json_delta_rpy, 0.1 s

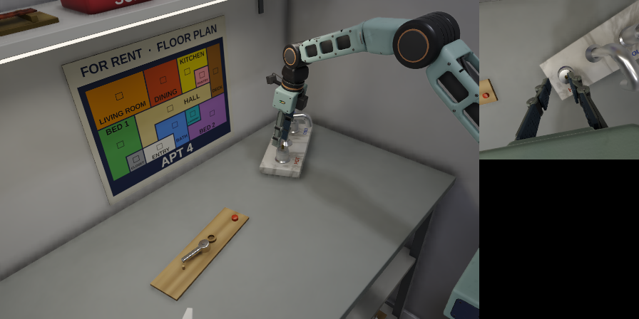R 701 -68 129, 19 4 -98, 20 -98 0, 39. Base. Camera 47 714 757, 61 -55 -57, -70 -71 -6

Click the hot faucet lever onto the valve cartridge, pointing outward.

{"arm": {"position": {"x": -4.3, "y": 21.9, "z": 7.0}, "rotation": {"roll": 0.1, "pitch": 0.5, "yaw": -4.3}, "grip": 0.26}}
